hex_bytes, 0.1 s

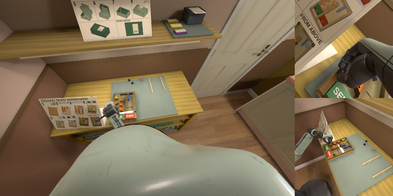R -314 798 370, -1 100 0, -48 0 88, 15, tips 20 38 148, 30 71 149, 8 73 150, -13 50 69. Base. Head -20 57. Camera 876, 0 84 55, 100 0 0

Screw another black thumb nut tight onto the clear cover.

8008008008047F8976FEA8008008008008008008008008007F98117F2800800800800800
